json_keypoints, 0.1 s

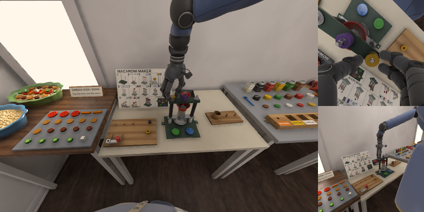R 614 -1 245, 1 1 -100, -71 70 0, 32, tips 0 -28 177, 15 26 178, -15 27 178. Head 8 42. Camera 138 8 587, 74 10 -67, 14 -99 0
{"arm": {"points": [613.2, -1.9, 365.1, 632.4, -19.2, 245.0, 595.5, 17.4, 245.1], "thumb": [0.0, -28.0, 176.7], "index": [15.2, 26.2, 178.1], "middle": [-15.2, 26.8, 178.2]}, "head": [0.139, 0.730]}

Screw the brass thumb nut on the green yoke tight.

{"arm": {"points": [614.8, -0.6, 365.6, 639.4, -8.5, 245.6, 590.7, 8.8, 245.6], "thumb": [0.0, -27.9, 176.8], "index": [15.2, 26.6, 178.1], "middle": [-15.2, 26.4, 177.9]}}
